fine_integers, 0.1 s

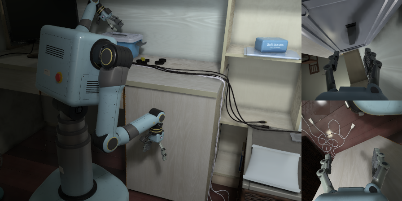R 331 -237 419, 0 0 -100, 0 100 0, 104. L 668 422 971, 42 -61 -67, 91 29 30, 70. Camera -632 -1084 1260, 68 63 -38, 68 -73 2
33112,-23686,41934,7,-31410,15,10400,66842,42240,97083,14862,17918,-2814,7022

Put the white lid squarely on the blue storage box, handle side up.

33106,-23687,41925,7,-31411,11,10400,64551,39453,98790,14910,17591,-2326,7022
